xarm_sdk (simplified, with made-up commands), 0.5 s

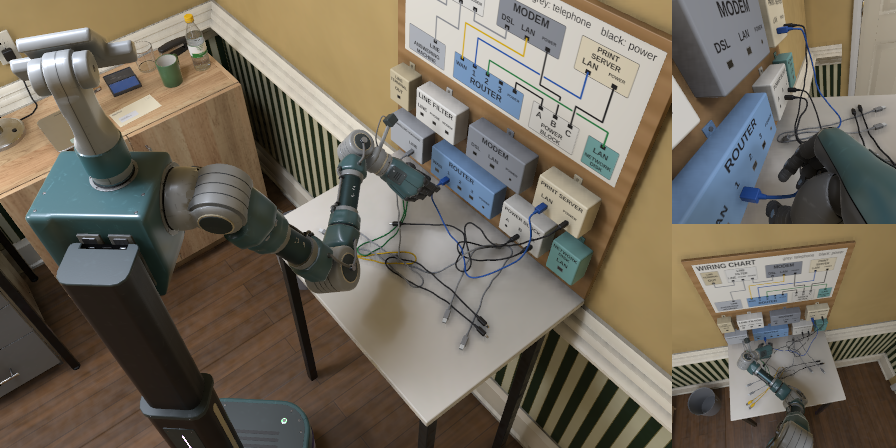R 448 -550 133, 43 -58 -69, -80 -59 -1, 12, tips 15 28 124, 15 66 125, 7 44 72, -10 40 64, -22 40 57. Base. Camera -626 -485 1248, 64 11 -76, 8 -99 -8
arm.set_servo_cartesian([447.6, -550.5, 133.3, -179.4, -46.5, -53.9])
arm.set_gripper_position(103)
arm.move_thumb(14.8, 28.1, 124.2)
arm.move_index(15.0, 66.0, 125.3)
arm.move_middle(6.6, 43.5, 72.0)
arm.move_ring(-10.3, 40.5, 64.0)
arm.move_little(-21.8, 39.9, 57.4)
base.move(0.0, 0.0, 0.0)

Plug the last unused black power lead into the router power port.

arm.set_servo_cartesian([339.6, -505.0, 153.4, -179.9, -43.7, -71.9])
arm.set_gripper_position(47)
arm.move_thumb(14.8, 32.1, 124.2)
arm.move_index(15.0, 61.0, 125.3)
arm.move_middle(6.6, 43.5, 74.0)
arm.move_ring(-10.3, 40.5, 65.6)
arm.move_little(-20.9, 38.9, 59.8)
